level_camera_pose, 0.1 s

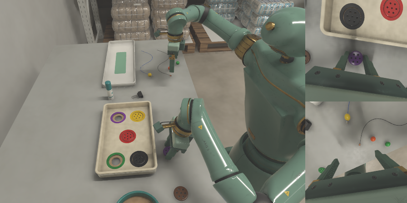R 89 560 852, 0 100 0, 20 0 98, 110. L 43 641 418, -31 95 0, 0 0 100, 44. Camera 656, -1 69 72, 100 2 0
R522640463500600500520500598110 L511660355469595500500500600044

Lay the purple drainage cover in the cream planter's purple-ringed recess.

L511661354469595499500501600032
